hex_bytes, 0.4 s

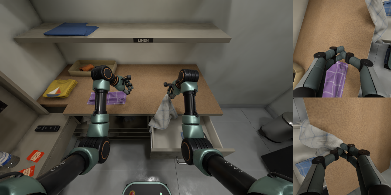R 156 531 508, -16 90 40, 7 -39 92, 0, tips 0 -6 144, 12 3 147, -12 0 145. L -104 492 514, 42 80 43, 21 38 -90, 0, tips 0 3 141, 12 -3 145, -12 -4 145. Base. Head 0 48. Camera 1465, 0 75 67, 100 0 0

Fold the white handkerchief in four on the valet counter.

7FF7E97D9800800800FEC8008008008008008008008008008128197DB800800800FFF8007F37F68008037FC8008077FE9497C3800800800
